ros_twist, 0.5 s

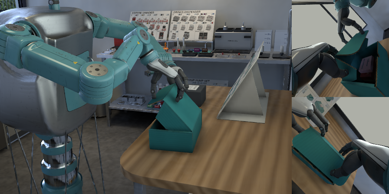R 463 17 173, -7 -1 -100, 99 12 -7, 68, tips 15 6 124, 21 89 125, 4 89 125. L 485 151 146, 38 -48 -79, -49 62 -62, 46, tips 15 -17 124, 21 -78 125, 4 -79 125. Base. Camera 759 -1071 539, -31 90 -31, 95 31 -5

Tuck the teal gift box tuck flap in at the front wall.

right_twist: {linear: {x: 0.001, y: -0.001, z: -0.016}, angular: {x: 0.03, y: -0.25, z: 0.03}}
right_gripper: {position: 0.044}
right_thumb: {thumb_x: 0.000, thumb_y: 0.016, thumb_z: 0.000}
right_index: {index_x: 0.000, index_y: -0.012, index_z: -0.001}
right_middle: {middle_x: 0.000, middle_y: -0.005, middle_z: 0.000}
left_twist: {linear: {x: 0.000, y: 0.000, z: 0.000}, angular: {x: 0.00, y: 0.00, z: 0.00}}
left_gripper: {position: 0.046}
left_thumb: {thumb_x: -0.002, thumb_y: 0.001, thumb_z: 0.000}
left_index: {index_x: 0.000, index_y: 0.000, index_z: 0.000}
left_middle: {middle_x: 0.000, middle_y: 0.000, middle_z: 0.000}
cmd_vel: {linear: {x: 0.000, y: 0.000}, angular: {z: 0.000}}
